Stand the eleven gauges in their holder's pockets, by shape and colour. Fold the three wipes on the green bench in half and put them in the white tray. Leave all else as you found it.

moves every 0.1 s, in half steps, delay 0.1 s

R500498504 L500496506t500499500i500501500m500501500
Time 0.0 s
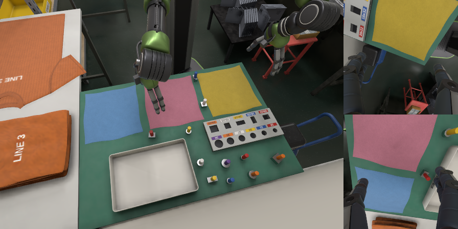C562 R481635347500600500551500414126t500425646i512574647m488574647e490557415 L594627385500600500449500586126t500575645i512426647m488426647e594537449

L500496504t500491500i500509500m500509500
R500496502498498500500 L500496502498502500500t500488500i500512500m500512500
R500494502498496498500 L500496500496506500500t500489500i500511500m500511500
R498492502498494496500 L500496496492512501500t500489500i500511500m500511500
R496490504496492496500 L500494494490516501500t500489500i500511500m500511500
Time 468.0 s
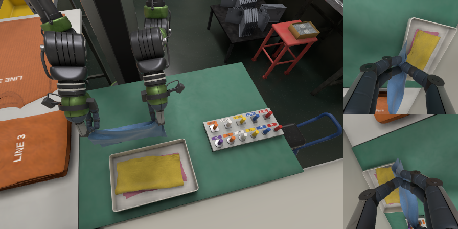C562 R440618304494599486497514599000t500496641i512508645m488507645e402613390 L489625315495598483532486406000t500508643i512494644m488495645e485616415

R548494426494506504500 L546504425492498503500
R544496425494506504500 L544504425492498505500
R540500423494506502500 L540506425492498505500
R536502423496506502500 L538506423
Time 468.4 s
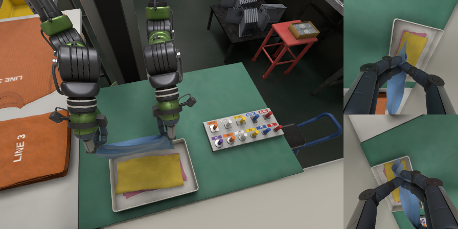C562 R448618292492598484500516599000t500496641i512508645m488507645e409606381 L497625303493598480534484407000t500508643i512494644m488495645e488613408

R534506420 L534508420496498502500
R533508418 L532508420
R530510420 L530510422
R528514424 L528516426
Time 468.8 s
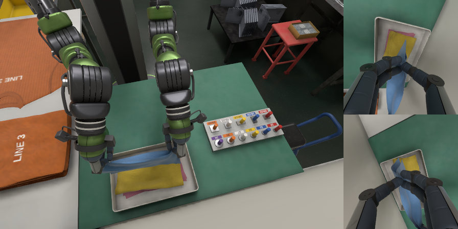C562 R454619278490598483502517599000t500496641i512508645m488507645e415596371 L503627289491597478535483408000t500508643i512494644m488495645e492606396

R526520430 L525522432
R521526439 L521530441
R514532449 L516534451
R509534461 L511534461
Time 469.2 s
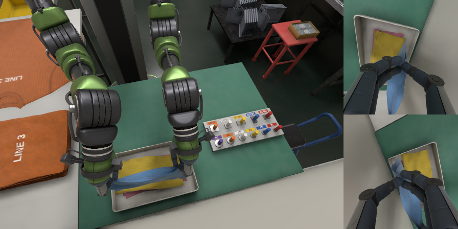C562 R458622267490598483502517599000t500496641i512508645m488507645e418589365 L507630279491597478535483408000t500508643i512494644m488495645e494601390

R506532470 L508532471
R506524480 L504524480
R503518488 L503516488
L500508496
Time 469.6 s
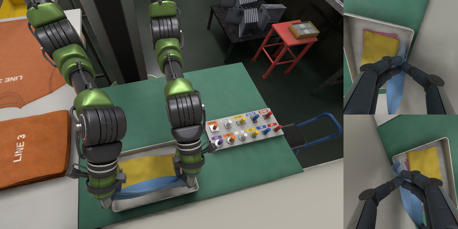C562 R460628261490598483502517598000t500496641i512508645m488507645e419584361 L509636272491597478535482408000t500508643i512494644m488495645e495597386

hold
hold
L498500502
hold
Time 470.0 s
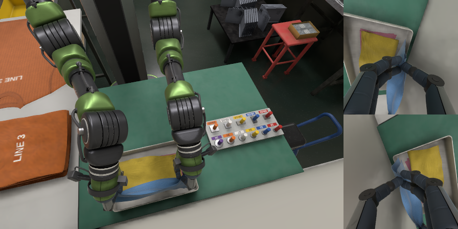C562 R460629260490598483502517598000t500496641i512508645m488507645e419583361 L509637272491597478535482408000t500508643i512494644m488495645e495597386

hold
hold
hold
hold
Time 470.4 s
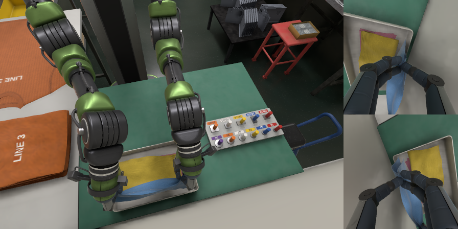C562 R460629260490598483502517598000t500496641i512508645m488507645e419584361 L509637272491597478535482408000t500508643i512494644m488495645e495597386

R496498504
hold
hold
hold
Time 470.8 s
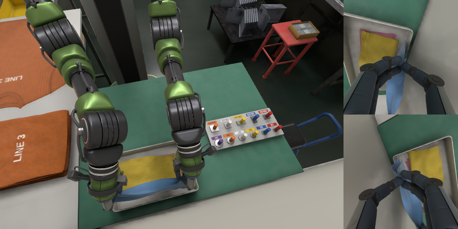C562 R460629261490598483502517598000t500496641i512508645m488507645e419584361 L509637272491597478535482408000t500508643i512494644m488495645e495597386

hold
hold
hold
hold
R498500504 L498500504
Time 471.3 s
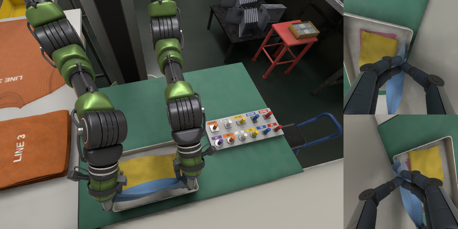C562 R460629261490598483502517598000t500496641i512508645m488507645e419584361 L509637272491597478535482408000t500508643i512494644m488495645e495597386

R498504504 L498502506
R498508506 L497504508
R498514506 L497508510
R497518508 L497510512
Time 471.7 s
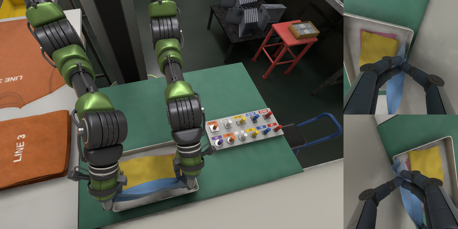C562 R460630261490598483502517598000t500496641i512508645m488507645e419584361 L509638272491597478535482408000t500508643i512494644m488495645e494597387

R497522508 L497512514
R497524508502498500500 L495514516502500498500
R495526510502498498500 L495516516
R495526514 L495518518504500498500
